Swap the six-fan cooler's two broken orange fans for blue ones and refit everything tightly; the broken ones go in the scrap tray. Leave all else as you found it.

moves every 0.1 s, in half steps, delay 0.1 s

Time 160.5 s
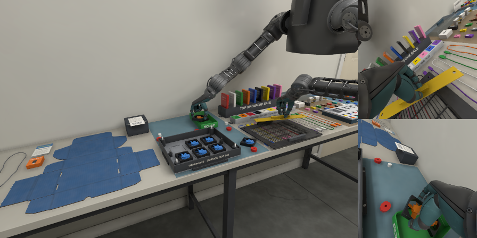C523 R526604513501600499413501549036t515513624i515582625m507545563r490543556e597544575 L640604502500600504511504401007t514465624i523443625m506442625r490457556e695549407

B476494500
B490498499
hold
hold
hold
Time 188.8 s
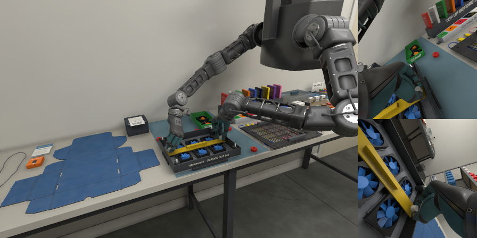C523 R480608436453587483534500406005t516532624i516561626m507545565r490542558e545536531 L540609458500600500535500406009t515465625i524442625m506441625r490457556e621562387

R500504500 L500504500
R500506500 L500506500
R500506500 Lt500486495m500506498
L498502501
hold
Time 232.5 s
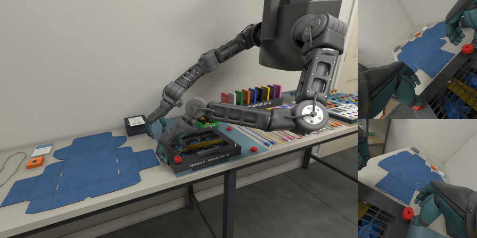C523 R467604457501600501404501472037t506518624i521570625m504570625r487571622e539534538 L483604411500600502599500511033t530478624i521430625m504430626r487429621e596564397

R586498445t511505501e499504505 L572504465
R547498498t507504500 L550500506t484497499
R503502556t501501500r501496499 L510500568t495499499
R475504597r501494498 L491504600t499500500
R470504596r500491498 L489506597t502500500
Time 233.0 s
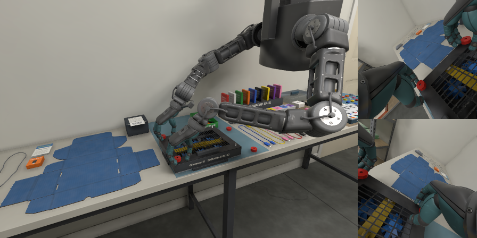C523 R473603461499600499404499471035t516524625i522574626m504573626r488571621e536536548 L489604419499600499599501512034t513477624i520429626m503426626r487428622e603566396

R457508553r500497499 L470506540t502500500
R442506496i499495499r499500500 L447508475t501500500
R466498437 L457498418
R512496412e521486409 L497494403
R565502428 L548502435
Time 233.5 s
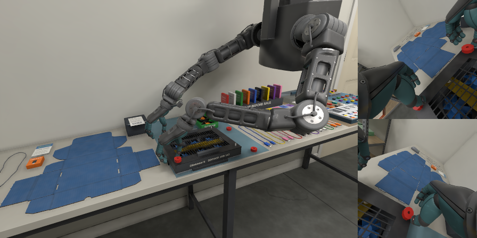C523 R465604458500600501404501472036t505519624i521570625m504570625r487570621e539534538 L482604412500600501599500511033t528478624i521430625m504430626r487429621e596564397

R586498445t512504500r500501500 L572502465t487498500
R549500497t507505500 L550500506t484498500
R503500556t501501500 L510500566
R474504598t499500500r501493499e479500579 L491504600t499500500
R470506596r500492499e482496573 L488506599t501500500
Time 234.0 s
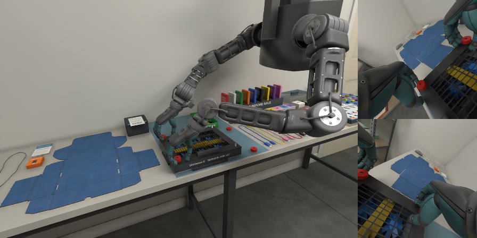C523 R474603459500600499404499470034t516524624i521570625m504575627r487573621e536535548 L490604415499600499599501513036t513477624i520426626m502426626r487429621e603566396

R457508553r500497500 L470506548i501504499
R442508499r500500501 L448508477t501500500
R466498437i500499500r500501500 L459498417
R512496410r500501500 L497494400i500499500
R565500428 L548500435
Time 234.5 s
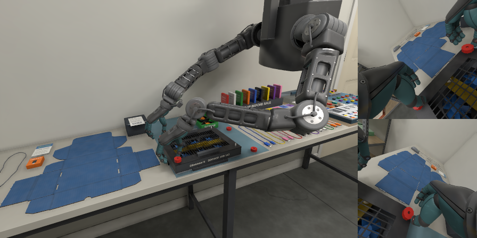C523 R465604458500600501404501472036t505519624i521570625m504570625r488570621e539534538 L482604412500600501599500511031t529477624i521430625m504430625r487429621e596564397

R586500445t512505501e501506506 L572502465t489500501
R550500499 L555502503t483508502
R507502552t501501500 L526512545t479516504
R483504586r500492499 L498508592t490505500
R471506593r500490499 L490508598t498500500i501506500
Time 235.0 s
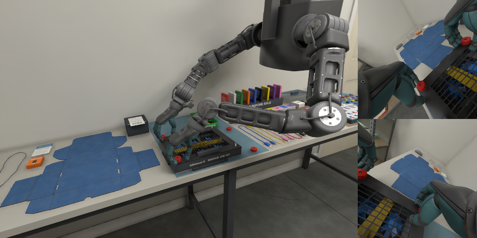C523 R474603458500600499404499470035t516523625i521570625m504576627r488573622e536535548 L490604415499600499599501513038t514479625i521426625m503425627r487429621e603567397

R454508557r500496499 L469506546
R442506499r500501500 L448506477i500501500
R467498436r500502500e516482408 L459496417t501499500
R506496415 L494496406
R535500464 L529500458
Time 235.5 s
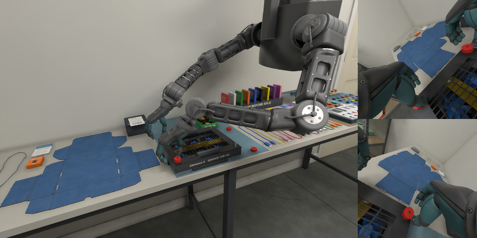C523 R466604458500600501404501472037t506518624i521570625m504570625r488571621e538533538 L482604412500600501599500511032t530477624i521430625m504430626r487429621e596564397

R537500504t511505500 L537502500t489498500
R518500519t510507500 L527502507t485504500
R508502514t503503500 L516502504t484508501
Rt499500500 Lt483504499
Lt491502499
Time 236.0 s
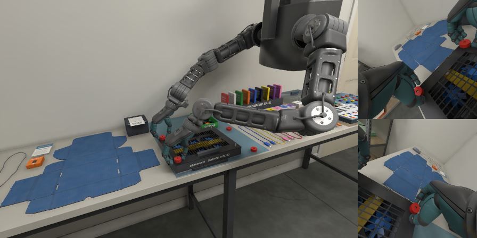C523 R470604459500600500404500471031t517524624i521570625m504570625r488571621e537534544 L487605412500600500599500512032t512477624i521430625m504430626r487429621e600566396

Lt501500500
Lt506499501
R500500500 Lt506499501
hold
L499500503
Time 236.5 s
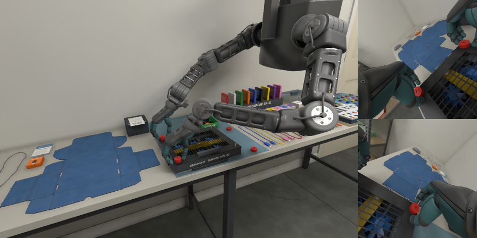C523 R470604460500600500404500472032t515523624i521570625m504570625r488571621e537534545 L487605413500600500599500511032t515477624i521430625m504430626r487429621e600566396

hold
hold
hold
R500500496t500505500i500495500m500495500r500495500 L501500502t500494500i500505500m500506500r500505500
R499502491 L503502501
Rt500505500i500495500m500495500r500495500 Li500505500m500506500r500505500
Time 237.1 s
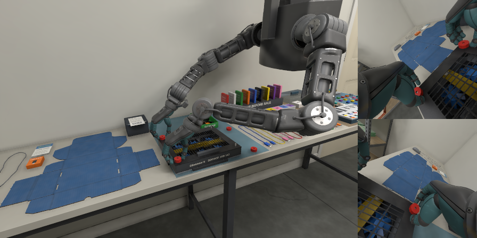C523 R470604459500600500404500472024t515527624i521567625m504566625r488566621e537534543 L487605413500600500599500511024t515473625i521434625m504435626r487434621e600566397

Rt500502500i500501500m500495500r500495500 Lt500501500i500505500m500506500r500505500
R500500500t500499500m500495500r500495500 Li500505500m500501499r500505500
R500500500t500505499i500496499m500499499r500495500 Li500505500m500500499r500505500
Rt501515496i500491498m500497498 Li500505500r500505500
R500500500500502500500t501516496i499491498 L503500501500502500500t500493498i500502499m500503499r500504500
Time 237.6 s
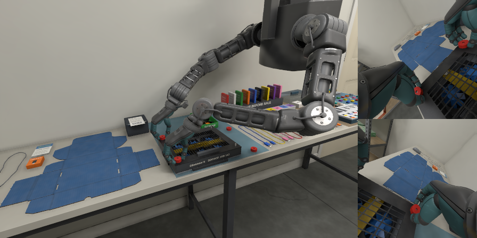C523 R470604459500600500404500472021t515528624i521565625m504564625r488560622e537534543 L487605413500600500599500511023t515475625i521439626m504435625r487440622e600566396

R500500500500514500500t501513497i499494499 L503500501500514500500t501487497i500505498m500505499
R500500500500526500500t501515496i499492498m501496498 L502502499500526500500t501482495i499509496m500507498
R498500501500532500500t502517495i500490497m501495498 L500500500500532500500t501483495i499510496m501508497
R498500501500534500500t503518494m501494498 L500500500500534500500t499484495
R498500501503532501500t504521493i499489497 L500500500502532499500t498482494i500510496m501508497
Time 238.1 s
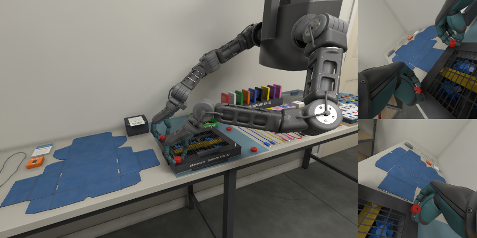C523 R470604458500600499400500493019t513530624i522564625m504564625r488560621e539534538 L488605414500600500599500489017t518470624i521441624m504436625r487443621e600563393

R498500501503528501500t505523492i498488496m500493497 L499498498502528499500t498480494i500510497m501509497
R498500504500518500500i498487496m500492497 L498498497500516500500t498478492i499511496m501510496
R498500504 Lt496479492
hold
Lt495480493
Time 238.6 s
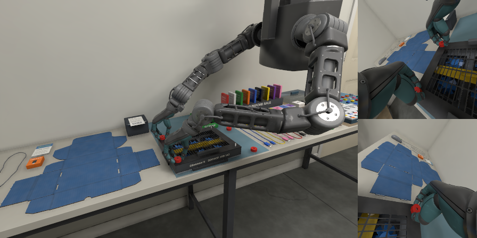C523 R470604458500600500400500506019t514530624i521565625m503564625r488560621e541534533 L488605414500600500597500476015t519469624i521442624m504437625r487443621e600561391

Rt504518494i499489497m500495498 Lt496485495i500508497m500507497
Rt501506498i500496499m500498499 L498498497500500500500t499495499i500503499m500503499
Rt500499500i500501500m500501500r500501500 L498500497t500501500i500499500m500499500r500499500
Rt500497500i500503500m500503500r500504500 Lt500503500i500497500m500497500r500496500
Rt500496500i500505500m500506500r500506500 Lt499504500i500495500m500495500r500494500
Rt500495500i499506500r500510500 Lt497506500i500490501m500494500r500488500
Rt501496500i499503500 Lt495506500i500491501r500490500
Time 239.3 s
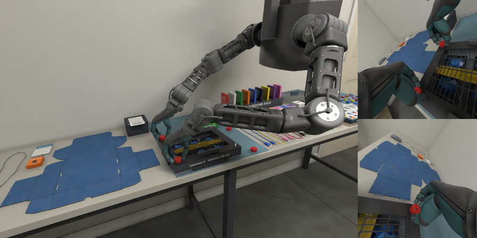C523 R470604459500600500400500507029t514525624i522570625m503569625r488566621e541534533 L488605414500600500597500476026t519475624i521436625m504432625r487436622e600561391

Rt501498500
R501500497500496500500t501500500i500499500 L500500500500498500500t498500500
R501500497500486500500 L500500500500486500500
R500500500500474500500 L501500502500474500500
R499500503500468500500e484496537 L499500503500468500500
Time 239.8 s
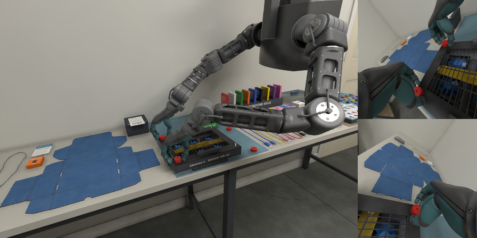C523 R470604459500600500400500493032t515523624i521570625m503570625r488571621e540535536 L488605413500600500599500489032t515477624i521430625m504430625r487429621e600562392

R499500503500466500500 L499498503500466500500
R499498498500468500500 L500498500500468500500
R505500493500474500500 L500500500498474501500e501508509
R532500463499484498500 L500502500498484501500
R553498444
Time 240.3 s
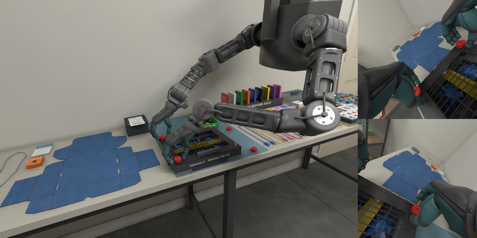C523 R472604456500600501404500472032t515523624i521570625m503571625r488571621e538534541 L487605414500600500599500511032t515477624i521430625m504430625r487429621e600565395

R535498480m501499500 L501498497500500500500
R505500536r501495499
R483502579r501491499e479498575
R471504586r500490499e483496570
R449508555m499492498r500493499e493492516
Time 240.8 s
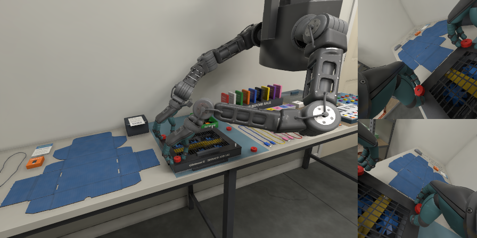C523 R473603461500600499405500469037t515523624i523575626m505575626r488570622e535535550 L487604413500600500599500511032t515477624i521430625m504430625r487429621e600565395

R434508513m499493498r500500499
R468498445m500499499r500502500
R515498410m500501500
R562498420
R584498445t515505501r500501500
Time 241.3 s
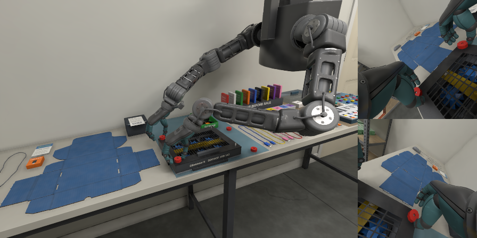C523 R473604451501600500404501471034t512521624i521571625m504570625r488570621e539534536 L488605414500600500599500511032t515477624i521430625m504430625r487429621e600565395

R548500502t510505500e488506544
R500502560t502501500e478500570
R474502591t499500500r499496500e478498582
R469506594t498500500r498494500
R473512546r499496500
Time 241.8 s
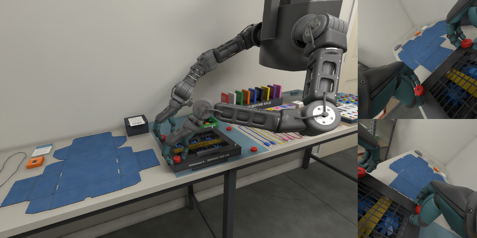C523 R472602463499600499405499470034t516523624i522572625m505572625r488570622e535534550 L487605413500600500599500511032t515477624i521430625m504430625r487429621e600565395

R481516490503504498500m499496500r500499500
R492510466i499497500r500501500
R496500477 L500498493
hold
hold
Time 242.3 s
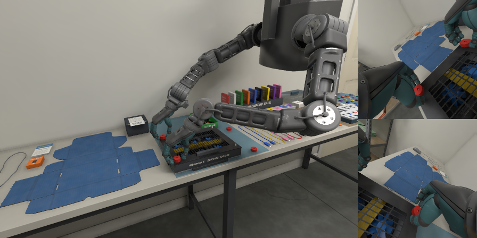C523 R470604459500600500404500472031t515523624i521570626m504570625r487571622e537534543 L487605413500600500599500511032t515477624i521430625m504430625r487429621e600565395

hold
hold
hold
hold
hold
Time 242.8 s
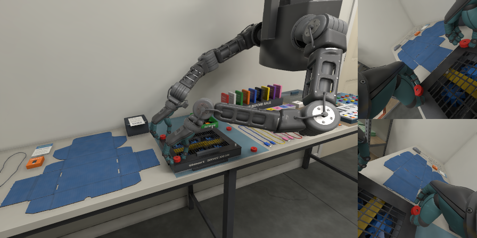C523 R470604459500600500404500472031t515523624i521570626m504570625r487571622e537534544 L488605413500600500599500511032t515477624i521430625m504430625r487429621e600565395

R500500500
hold
hold
R501500502t500504500i500494500m500495500r500495500
R504502502
Rt500504500i500494500m500495500r500495500
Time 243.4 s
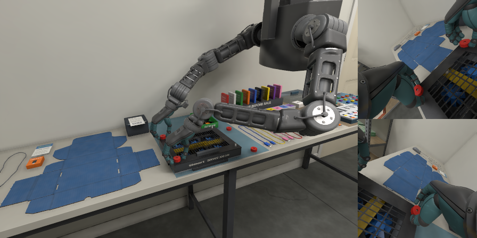C523 R471604459500600500404500472024t515526624i521565626m504566625r487567622e537534544 L488605413500600500599500511032t515477624i521430625m504430625r487429621e600565395

Rt500504500i500494500m500495500r500495500
Rt500499500i500499500m500494500r500495500
Rt500508498i500494498m500498499r500494500
Rt501518495i500489496m500496498
R502502499500502500500t502522493i499487495m500495497
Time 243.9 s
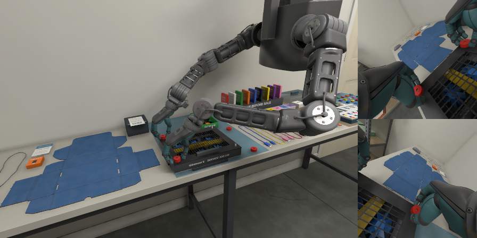C523 R471604459500600500404500472020t515528624i521563626m504564626r487559622e537534544 L488605413500600500599500511032t515477624i521430625m504430625r487429621e600565395

R500500500500514500500t502517495i499490497m500496498
R500500500500526500500t502518495i499488497m500494498r500498500
R498500501500532500500t503519494i499487496m501493497
R499500503500532500500t505522493i499485495m501492497
R499500503500532500500t506524492i499485495
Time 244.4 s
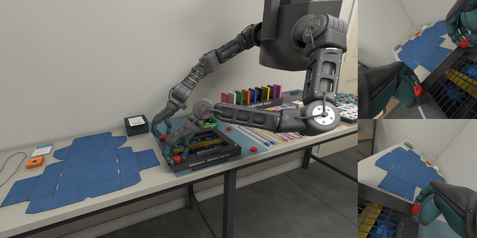C523 R471604459500600500400500493019t512529624i521563626m504564625r487557622e539535539 L488605413500600500599500511032t515477624i521430625m504430625r487429621e600565395

R499500503501528502500t507525492m500491497
R499500503503518501500t508525492
R499500503t510525491i498485494
hold
hold
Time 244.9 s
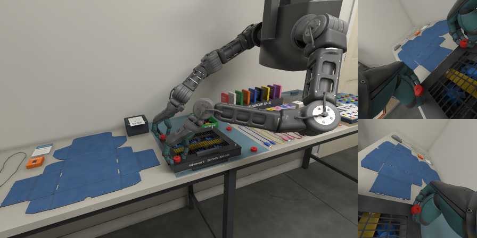C523 R470604459500600500400500506019t510529624i521562625m504564626r487557622e540534535 L488605413500600500599500511032t515477624i521430625m504430625r487429621e600565395

Rt506513497i499492498m500496499 Lt500511500i500489500m500489500r500489500
Rt500499500i501500500m500499500
Rt500498500i501502500m500502500r500502500
Rt500496500i500504500m500504500r500505500
Rt501491500i500511500m500510500r500516500
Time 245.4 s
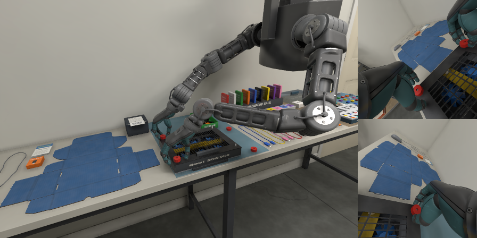C523 R470604460500600501400500506024t510526624i522565626m504566626r487559622e540534535 L488605413500600500599500511053t515487624i521419625m504419625r487419621e600565395

Rt503483500i499518499m500516499r500522500
Rt504488500i499514499
Ri499507500r500510500
Rm500502500
Rr500501500
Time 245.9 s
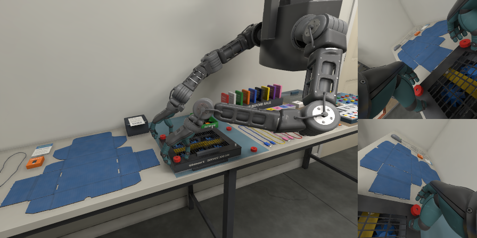C523 R470604460500600501400500506054t514512624i521582626m504582625r487582622e540534535 L488605413500600500599500511054t515488624i521419625m504419625r487419621e600565395

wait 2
R503484501 L501488502
R509458504500502500500e482480524 L504466502
R528450516500510500500 L522456506500496500500
R557470534500520500500 L550464515500492500500
R584494546499528498500 L576484523500490500500
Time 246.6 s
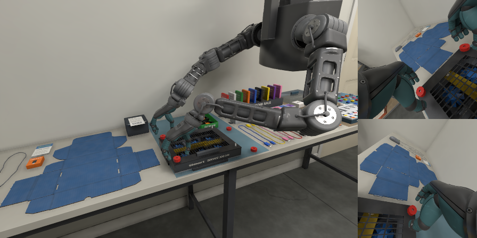C523 R476596463499600500401499513054t514512624i521582626m504581625r487582622e536532543 L492597415499600500599501514054t515488624i521419625m504419625r487419621e604565393

R595508552499530498500 L584500525500490500500
R579510544500526500500e500520544 L570506522501490497500
R556508532502520499500e502512527 L549504513501492497500
R533504518502512499500 L527502507500496500500
R516504507
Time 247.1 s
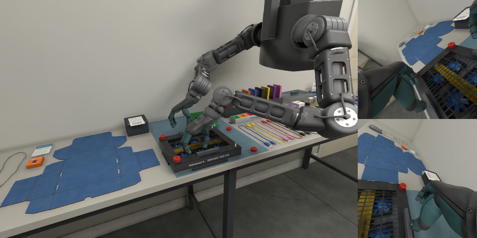C523 R494598473500600500405500532054t514512624i521582626m504581625r487582622e536537553 L508598419500600500598500521054t515488624i521419625m504419625r487419621e616566391

L503500501
R498500501t501500500
hold
hold
hold
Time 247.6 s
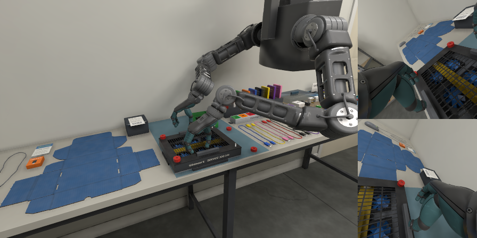C523 R495598473500600500406500533054t515512624i521582626m504581625r487582622e536538553 L509598419500600500598500521054t515488624i521419625m504419625r487419621e617566391

R499500498
R501500497
hold
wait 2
B497500500
B488498500
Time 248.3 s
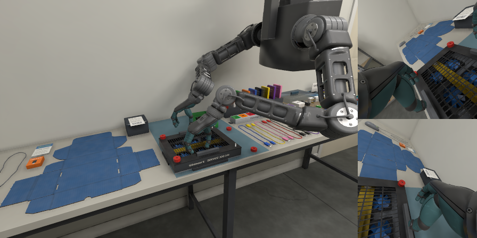C523 R495598473500600500406500533054t515512624i521582626m504581625r487582622e537538553 L509598419500600500598500521054t515488624i521419625m504419625r487419621e617566391

B476494500
B464491500
B453490500
B445488500
B440486500
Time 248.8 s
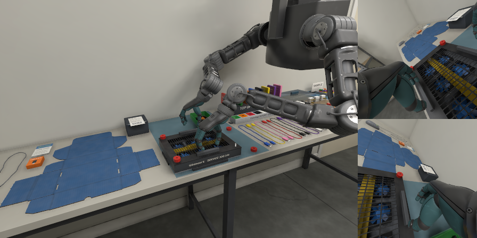C523 R515598479500600500406500533054t515512624i521582626m504581625r487582622e556538560 L528598426500600500598500521054t515488624i521419625m504419625r487419621e636566398

B437486500
B437486500
B440486500
B446488500
B454490500
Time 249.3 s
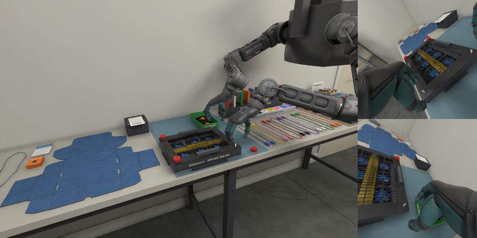C523 R546598492500600500406500533054t515512624i521582626m504581625r487582622e587538572 L560598438500600500598500521054t515488624i521419625m504419625r487419621e668566410

B464492500
B476494500
B488497500
R493498500
hold
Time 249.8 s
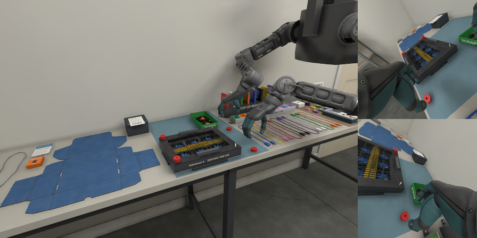C523 R558598496500600500406500533054t515512624i521582626m504581625r487582622e598538576 L571598442500600500598500521054t515488624i521419625m504419625r487419621e679566414

hold
hold
hold
hold
hold
